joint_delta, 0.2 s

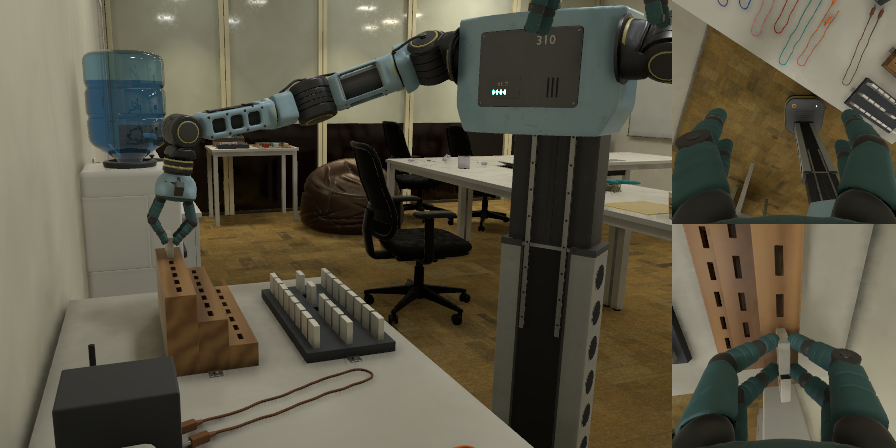R joints 51 55 -49 45 67 -72 16, 529 -575 188, 13 -8 -99, 84 -51 16, 7, tips 19 -12 130, 19 11 130, -19 11 130, -19 -12 130. L joints 138 36 -122 78 -54 98 -56, 503 232 562, 0 0 -100, 0 -100 0, 112, tips 19 66 131, 19 -66 131, -19 -66 131, -19 66 131. Torso joints 822. Base. Camera 1240 457 468, -76 -62 -20, -64 77 1

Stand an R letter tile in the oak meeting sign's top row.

R496504500507501500504503t500498500i500502500m500502500r500498500 B500500500
